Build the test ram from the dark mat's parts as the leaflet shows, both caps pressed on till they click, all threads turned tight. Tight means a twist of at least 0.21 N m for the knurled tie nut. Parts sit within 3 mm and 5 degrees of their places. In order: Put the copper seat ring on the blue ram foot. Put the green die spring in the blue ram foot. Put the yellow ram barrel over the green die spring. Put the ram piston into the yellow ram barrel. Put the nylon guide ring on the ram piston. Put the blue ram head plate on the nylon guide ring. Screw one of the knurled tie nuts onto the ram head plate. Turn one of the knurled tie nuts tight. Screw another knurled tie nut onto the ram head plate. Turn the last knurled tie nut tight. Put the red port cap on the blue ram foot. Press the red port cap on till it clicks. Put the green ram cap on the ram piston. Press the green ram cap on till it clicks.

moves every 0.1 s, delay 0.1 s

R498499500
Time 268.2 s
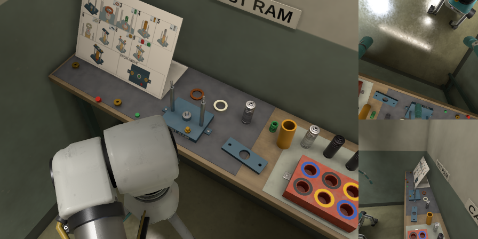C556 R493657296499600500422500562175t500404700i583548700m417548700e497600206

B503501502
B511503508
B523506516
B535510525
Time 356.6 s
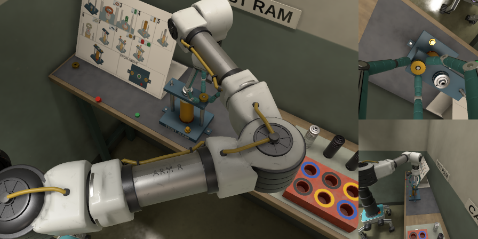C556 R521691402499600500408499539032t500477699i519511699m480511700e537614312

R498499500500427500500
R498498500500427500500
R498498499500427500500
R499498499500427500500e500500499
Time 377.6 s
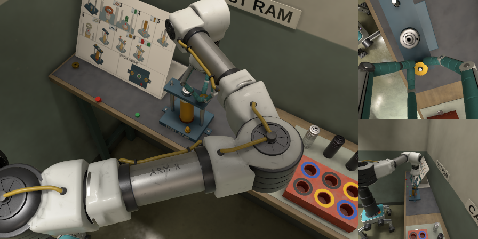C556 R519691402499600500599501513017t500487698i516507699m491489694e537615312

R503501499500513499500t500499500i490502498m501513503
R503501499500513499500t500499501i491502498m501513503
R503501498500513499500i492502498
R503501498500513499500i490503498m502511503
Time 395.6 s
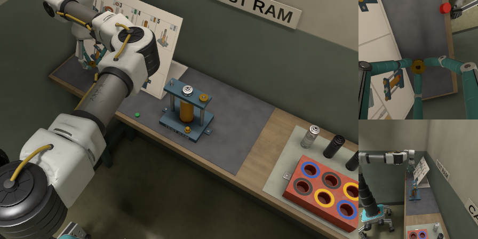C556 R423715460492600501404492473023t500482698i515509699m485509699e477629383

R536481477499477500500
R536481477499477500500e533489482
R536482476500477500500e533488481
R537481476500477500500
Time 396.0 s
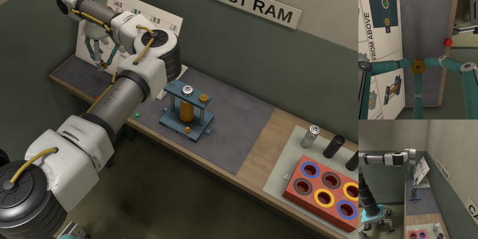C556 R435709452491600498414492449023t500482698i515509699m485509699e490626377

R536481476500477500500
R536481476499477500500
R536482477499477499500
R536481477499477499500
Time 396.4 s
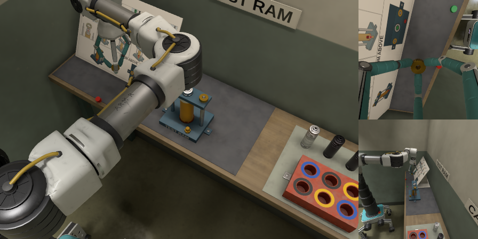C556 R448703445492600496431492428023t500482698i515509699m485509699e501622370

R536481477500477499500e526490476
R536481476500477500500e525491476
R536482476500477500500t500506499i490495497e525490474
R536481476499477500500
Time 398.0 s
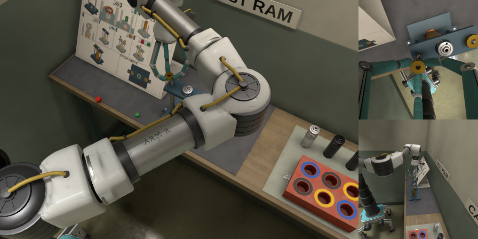C556 R495684417499600492520492402023t500482699i515509699m485508699e528614338

hold
hold
R499498499500500500500
hold
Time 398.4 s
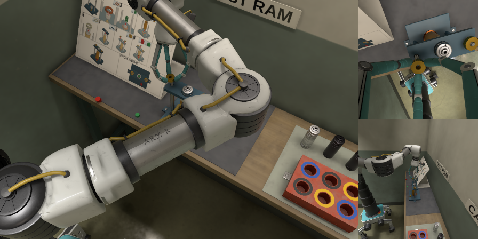C556 R495685417499600491522491403023t500482699i515509699m485508699e528614337

hold
hold
R499500501
R500502502
R500503503
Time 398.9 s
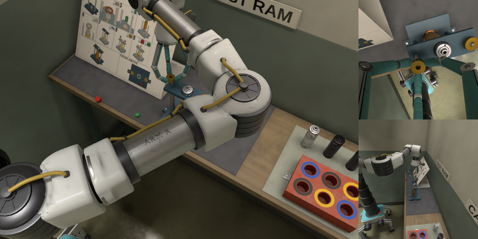C556 R495685417499600491522491403023t500482699i515509699m485508699e528614337

R500504502
R499504501
R499505499
R499505499501500500500
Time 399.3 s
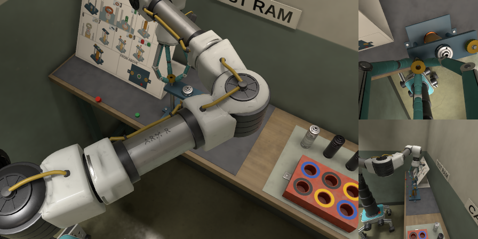C556 R496686418499600491522491403023t500482699i515509699m485508699e528615338

R499505499
R498505499
R498505499
R498506499
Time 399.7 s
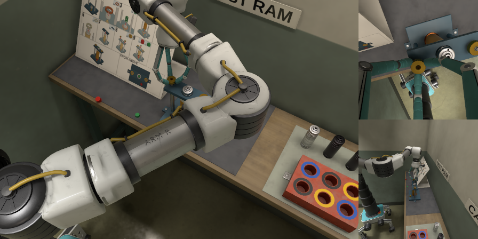C556 R496689418499600491522492403023t500482699i515509699m485508699e528616338

R498506499
R498505499
R498498499t500508498i489494496m510495497
Ri488493496m511495497
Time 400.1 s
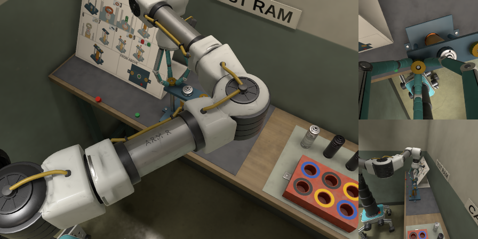C556 R496690418499600492522492403023t500482699i515509699m485508699e528617338

hold
hold
hold
hold
R499499499500522500500
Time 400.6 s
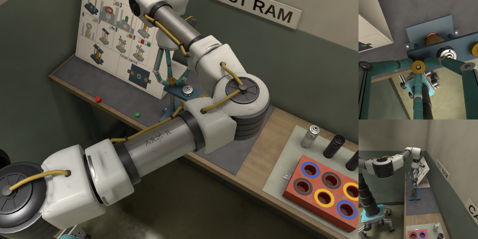C556 R496690418499600492522492403023t500482699i515509699m485509699e528617338

R499499499500545500500t500507498i490495497m508496498
R499499498500563500500t500505498i491496497m506496498e504501492
R499499498500569500500t500505499i491497498m505496499
R499499498500570500500t500504499i492498498m504496498
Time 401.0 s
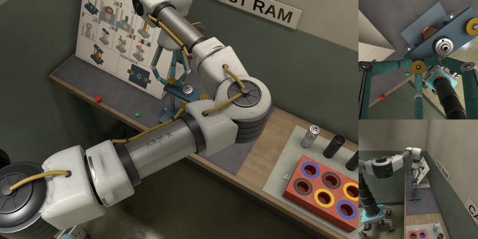C556 R496690418495600493474492404023t500482699i516509699m485509699e529617336

R499499498500570500500t500506499i491497497m506496498
R499499498500570500500
R498499498500571500500m506496498
R498499498500571500500t500505498
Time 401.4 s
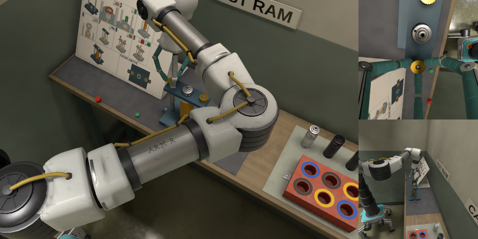C556 R496690418492600499413492451023t500481699i516509699m485509699e531618332

R498499498500571500500i492498498m505497498
R497499498500571500500i493498498
R497499498500571500500t500507498i491497497m507496497
R497499498500571500500t500508498i489496497m509494497
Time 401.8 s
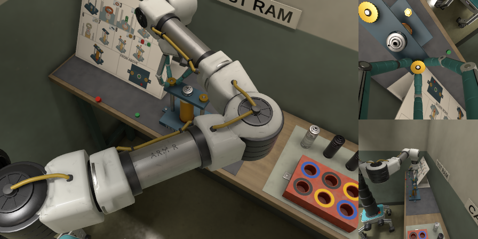C556 R496690418493600505405492529023t500481699i515509699m484509699e532619328

R497499499500570500500
R497499499500570500500i491496497
R497499499500571500500t500507498m509495497
R497499500500571500500
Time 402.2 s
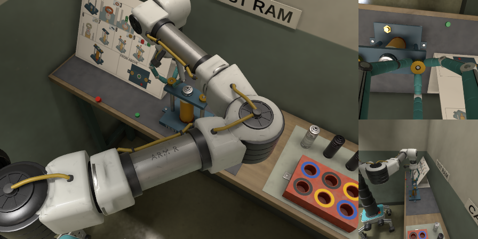C556 R496690418499600508454492589023t500482699i515509699m484508699e533620327

R497499500500571500500
R497499500500571500500
R497499500500571500500i491495497m510494497
R497499500500571499500m509494497
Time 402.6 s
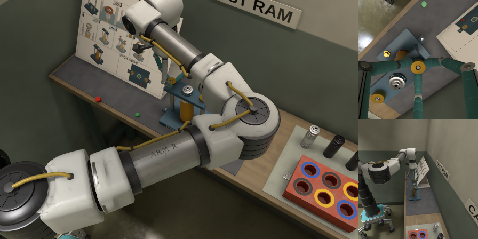C556 R496690418505600506533493594023t500482699i515509699m484509699e532621330

R498499500500570499500
R498499500501570499500i490495497m510494497
R498499501501571499500
R499499500501571500500
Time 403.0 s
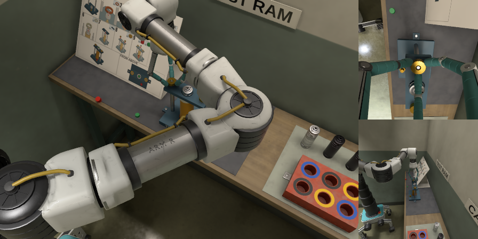C556 R496690418508600500590492542023t500482699i515509699m485509699e530622335

R499499500500571500500
R499499500500571500500t500505499i490495497m508494497
R499499500500563499500t500504499i493497498m506496498
R499499499500525499500t500501499i497499499m502499499
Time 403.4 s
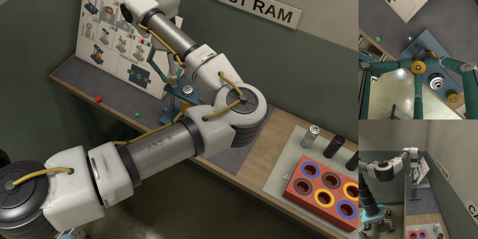C556 R496691418506600494593492464023t500482699i516509699m485509699e528624338

R498499499500481500500t500499500i500501500m499500500
R498499498500446500500t500499500i501501500m499501500
R498499498500432501500t500498500i502501500m498501500
R499499498500428501500
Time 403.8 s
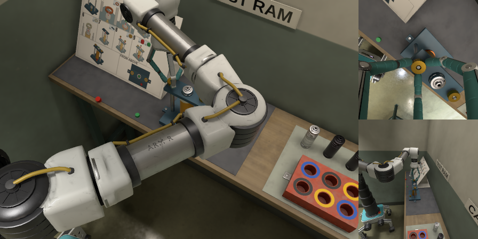C556 R496691418507600495598492480027t500480699i517511699m483510699e528625338

R499499498500427502500m499501500
R499499498500427502500i501500500m498501500
R499498498500427502500t500499501i502500500
R499498499500427502500t500498501
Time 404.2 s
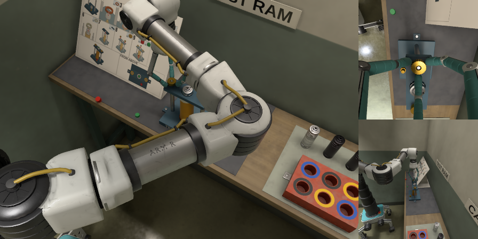C556 R496691418506600501581494559030t500479698i518511699m481511699e530626334

R500498499499427501500e506467489
R499499499499427501500
R501497499499427500500
R500499498498427501500
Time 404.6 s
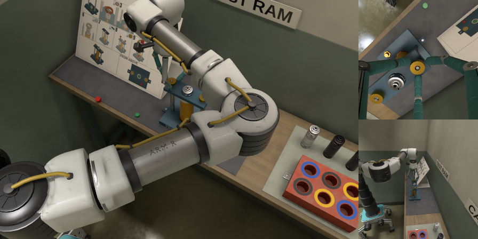C556 R496690418502600505511495599032t500478699i520511699m481511699e531620331

R500499499498427500500
R499499500498427500500
R498499500499426500500
R499498500499427499500
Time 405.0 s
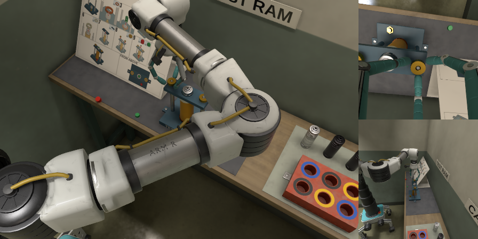C556 R496691418499600503434497575032t500478699i520511699m481511699e532619330

R499499500499427499500
R498499500499427499500
R498499500499427499500
R498499499500427499500
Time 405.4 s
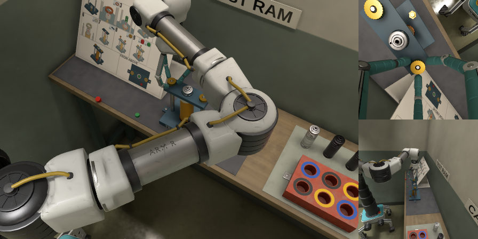C556 R496691418498600500400498502032t500478699i520511699m481511699e531621332

R499498499500427499500
R498498499501427499500
R498498499501427499500
R498499499501427499500
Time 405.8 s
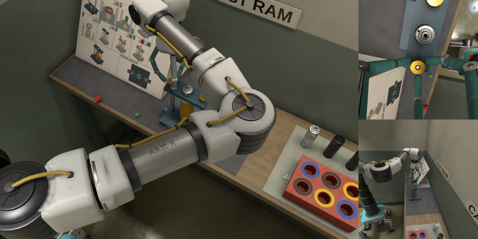C556 R496691418499600499431499427032t500478699i520511699m481511699e531622333

R499499499501427499500t500503500i498499500m502499500
R499499499500427500500t500502500
R499499499500431500500t500506498i492496498m507496498e501477499
R498499499500450500500t500502500i497499500m502499500
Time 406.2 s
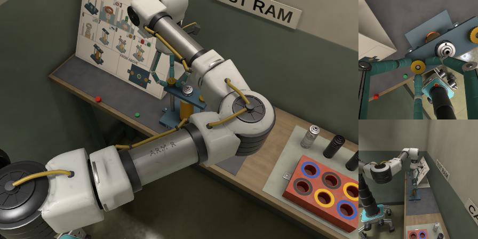C556 R496691418500600500507500400028t500480699i518510699m482510699e531623333

R499497500500472500500t500504499i496498499m503498499
R498498499t500507498i493493497m508496497
Rt500505498i495494497m506497498
Rt500504499i496494498m504499499
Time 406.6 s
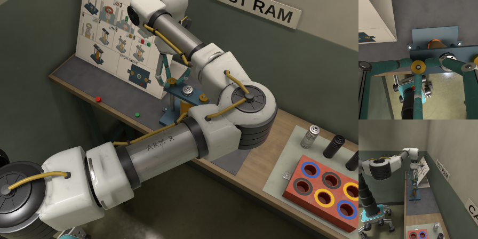C556 R496691418500600499541499409024t500481699i515511699m485509698e530617333

Rt500505499i495493498m506498499
Rt500506498i493492497m507497498
hold
R498498500
Rt500506499
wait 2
R498498500501523500500
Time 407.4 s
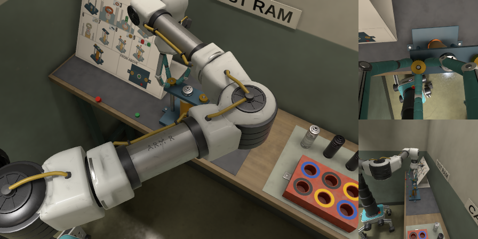C556 R496691418500600499540499409024t500482699i516510699m485509698e530617333

R498498500501546500500
R498498500500565499500
R499498499500571499500m506495498
R498499499500572499500i490496497m505494498
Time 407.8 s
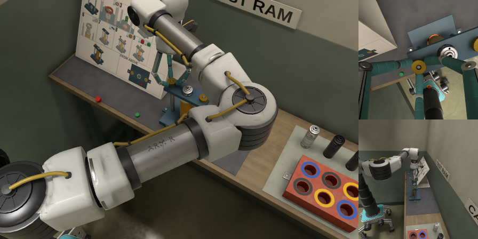C556 R496691418500600500502500400023t500482699i517508699m486511698e531618333

R499498499500573500500m504493498
R499498499500573500500i490497497
R499498499500573500500
R498499499500572499500
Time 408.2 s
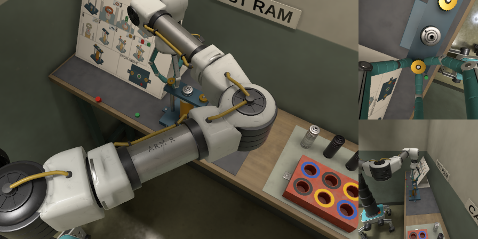C556 R496691418500600500428500430023t500482699i517508699m486510698e531619333

R498499499500572499500
R498499499500573500500
R498498499500573500500
R498498499500573500500i492498498
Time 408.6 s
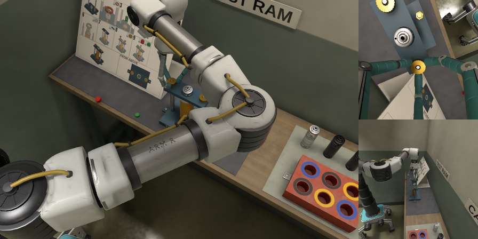C556 R496691418500600500400500505023t500481699i516508699m485509698e530620333

R498498499500573500500
R498499499500573500500
R498499499500573500500
R498499499500572499500
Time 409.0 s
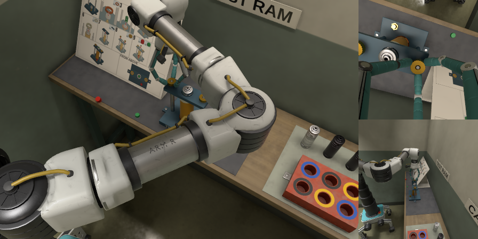C556 R496691418500600500437500578023t500481699i515509699m484509698e531621333

R498498499500572499500
R498498499500573499500
R498498499501573500500
R498499499501573500500
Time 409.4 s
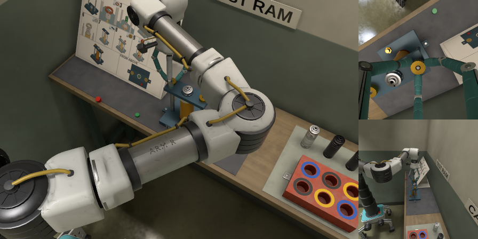C556 R496691418500600499514501599023t500482699i515509699m484509699e530622333

R498499499501573500500
R498499500500573500500m508494497
R498498500500573500500
R498498500500573500500t500506498i491495497m509493497
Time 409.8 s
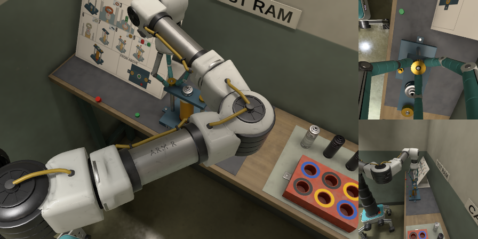C556 R496691418500600500583500556023t500482699i515510699m484509699e530624333

R498499499500573499500t500507497i490494496m511492496
R498499499500572499500t500508497i489493496m512491496
R498498499500565499500t500506498i491495497m509493497
R498498499501526500500t500502500i497499499m502498499
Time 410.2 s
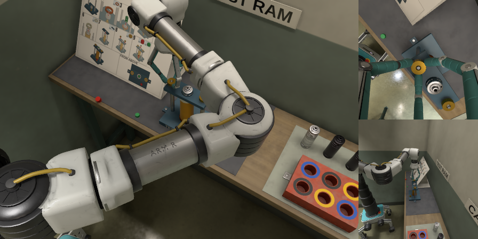C556 R496691418500600499597500477023t500483698i516509699m485510698e530625334

R498498499500482500500t500499500i500501500m499500500
R498499499500447500500t500498500i501501500m498500500
R498499500500432500500t500498500m498501500e502467498
R499499500500428500500i501500500
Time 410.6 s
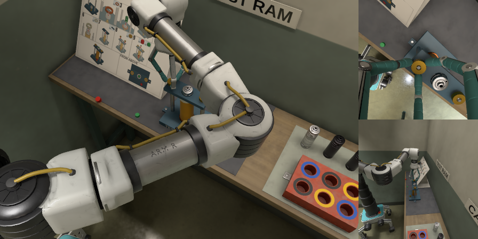C556 R496691418500600500596500473026t500481698i517512699m483510699e530626333

R500497499500427500500
R499498498500427501500
R499499499500427501500t500499500i501500500
R499500499500427500500t500498500m499500500
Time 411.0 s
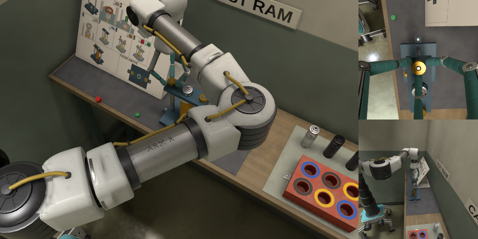C556 R496691418500600500585500553029t500480699i518511699m482511699e530618333

R499499500500427500500i501500500
R499498499500427500500i501500500
R499498499499427500500t500499501m500500501
R499499499500427500500i501500500m500500501
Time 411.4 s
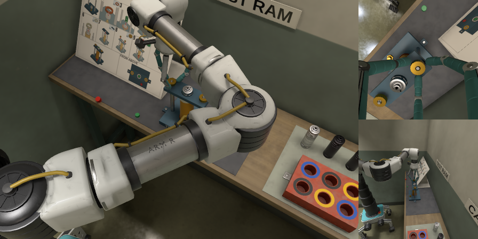C556 R496691418500600500519500598031t500478699i519511699m481511699e531620333

R498499499500427500500
R498499500500427500500
R498498500500427500500
R499499500500427500500
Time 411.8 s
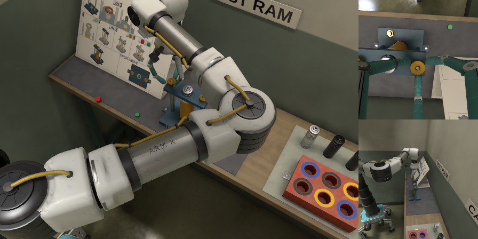C556 R496691418500600500440500580032t500477700i519511699m481511700e531621333

R499499499500427500500
R499499499500427500500
R498498499500427500500
R498498499500427500500
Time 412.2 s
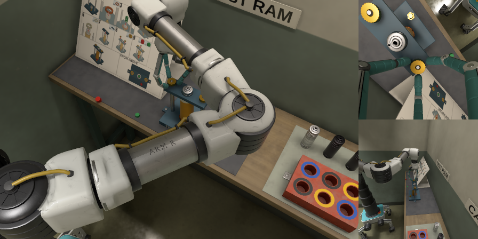C556 R496691418500600500400500509032t500477700i519511699m481511700e530623333

R498499499500427500500
R499499499500427500500
R499499499500426500500
R499498500500427500500
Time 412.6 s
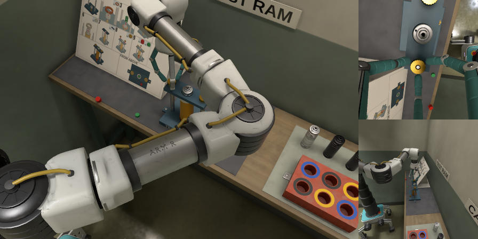C556 R496691418500600499426499433032t500477700i519511699m481511700e530624333

R498498499500427500500t500503500i498499500m503498500
R498499499500427500500t500502499m503498499
R498499499500430500500t500506498i492495498m508495497e502472498
R499499499500450500500t500502500i498499500m501499500
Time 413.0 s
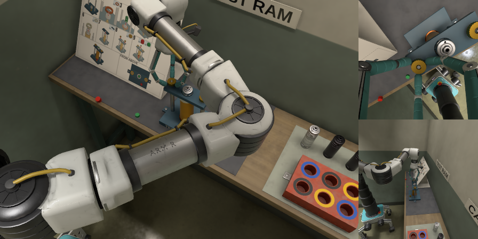C556 R496691418500600499500499400028t500479699i518511699m483510700e530625333

R499497500500473500500t500503500i496497499m504498499
R499498499t500506499i492494497m510496497
Rm510495497
Rt500506498i491494497
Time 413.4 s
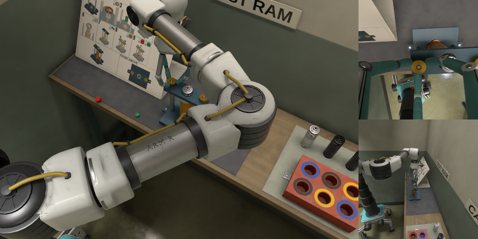C556 R496691418500600499543499410024t500482699i517511699m485508699e530617333

R499498499501500500500
hold
hold
hold
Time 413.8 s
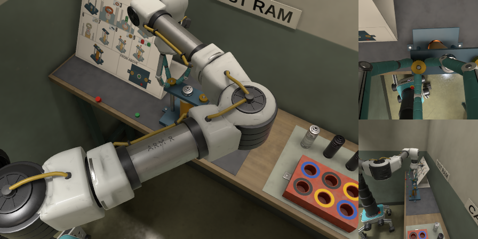C556 R496691418500600500543500410023t500482699i516510699m485508699e531617333

R498499500500523500500
R498499500500546500500
R498499500500565500500
R499499499500571499500
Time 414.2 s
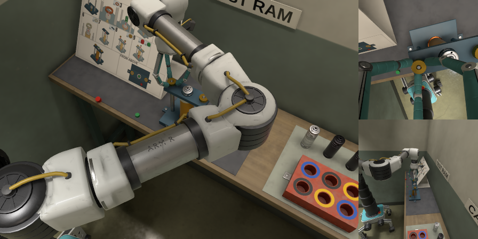C556 R496691418500600500515500401023t500483699i517510699m485509699e531618333

R499499499500573499500
R499499499500573499500
R499499499500573500500
R499499499500573500500
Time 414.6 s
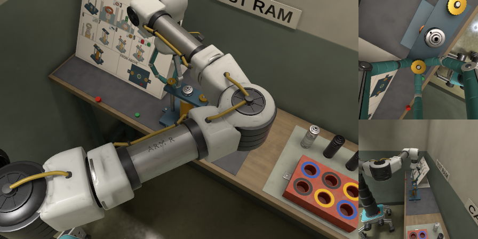C556 R496691418500600500438500422023t500482699i517509699m485508699e530619333

R498499499500573500500i490496497m507494497
R498499499500573500500
R498499499500573499500
R498498499500573499500
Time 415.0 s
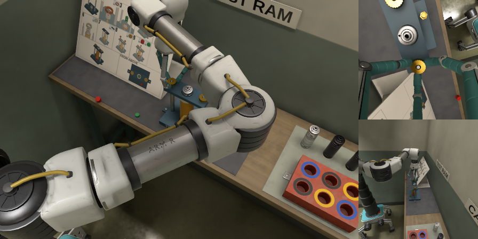C556 R496691418500600500400500493023t500482699i516509699m485507699e531620333

R498498499500573500500
R498499499500573500500
R498499499500573500500t500508498m510496498
R498499499500573500500t500509498i490495497m511495497
